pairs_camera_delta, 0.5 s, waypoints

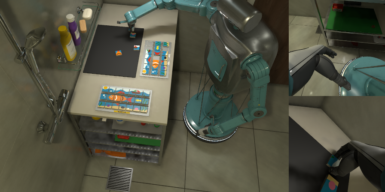R -96 -511 1989, 0 54 84, 10 -84 54, 36, tips 15 21 124, 21 71 125, 4 72 125. L 432 233 1926, 24 -11 96, 81 -52 -26, 96, tips 15 12 123, 21 -106 124, 4 -106 125. Base. Camera 2219, 0 -54 -84

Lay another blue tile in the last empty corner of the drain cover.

R: position x=+4 y=-15 z=-33 rotation rx=+0.0 ry=-4.8 rz=-7.3 grip=-15 thumb thumb_x=+1 thumb_y=+10 thumb_z=-2 index index_x=-1 index_y=-8 index_z=-2 middle middle_x=+0 middle_y=-4 middle_z=-1 | L: position x=+0 y=+0 z=+0 | base forward=+0 left=+0 turn_left=+0.0
